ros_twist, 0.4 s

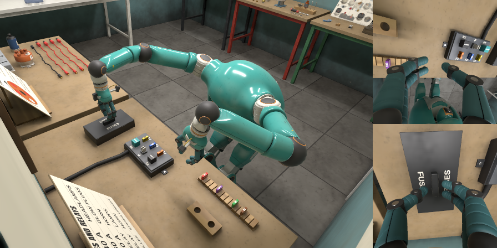R 656 -219 889, -1 8 -100, -19 98 8, 27, tips 0 -23 146, 12 22 147, -12 22 147. L 526 234 968, 8 -25 -96, 28 -92 27, 26, tips 0 22 145, 12 -21 146, -12 -20 146. Base. Camera 906 717 1641, -46 -60 -65, -82 57 6

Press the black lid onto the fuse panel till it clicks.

right_twist: {linear: {x: 0.000, y: 0.000, z: -0.051}, angular: {x: 0.00, y: 0.00, z: 0.00}}
right_gripper: {position: 0.027}
right_thumb: {thumb_x: 0.000, thumb_y: 0.000, thumb_z: 0.000}
right_index: {index_x: 0.000, index_y: 0.000, index_z: 0.000}
right_middle: {middle_x: 0.000, middle_y: 0.000, middle_z: 0.000}
left_twist: {linear: {x: 0.000, y: 0.000, z: 0.000}, angular: {x: 0.00, y: 0.00, z: 0.00}}
left_gripper: {position: 0.026}
left_thumb: {thumb_x: 0.000, thumb_y: 0.000, thumb_z: 0.000}
left_index: {index_x: 0.000, index_y: 0.000, index_z: 0.000}
left_middle: {middle_x: 0.000, middle_y: 0.000, middle_z: 0.000}
cmd_vel: {linear: {x: 0.000, y: 0.000}, angular: {z: 0.000}}
